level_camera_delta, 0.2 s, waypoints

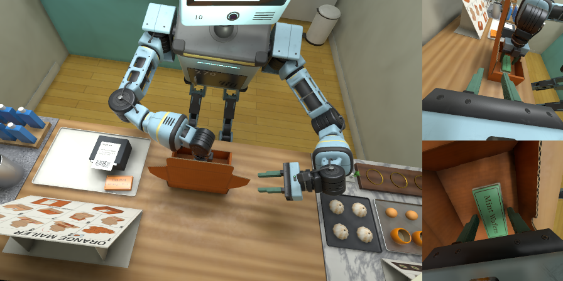R 25 861 371, 0 100 1, 10 -1 99, 63. L 228 708 254, -87 48 10, 10 -2 99, 40. Base. Camera 898, 7 86 50, 100 -8 0

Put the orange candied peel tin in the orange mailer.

R489449501500500500500 L500500500 B500500500
